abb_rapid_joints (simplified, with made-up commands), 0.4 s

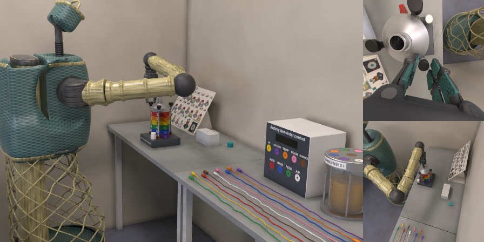R joints 96 33 99 120 -79 -98 -155, 572 -2 252, 0 0 -100, -89 45 0, 30. Torso joints 569. Base. Camera -618 -2487 780, 48 85 -23, 87 -49 2
MoveAbsJ [96.1,33.1,98.9,120.3,-79.4,-97.8,-154.8], v10, fine, tool0;
g_MoveTo 29.5;
Set_torso [569.5];
Set_base [0.0,0.0,0.0];

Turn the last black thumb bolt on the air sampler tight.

MoveAbsJ [96.0,33.1,98.8,120.4,-79.4,-97.7,-155.0], v10, fine, tool0;
g_MoveTo 13.6;
Set_base [0.2,0.0,0.0];
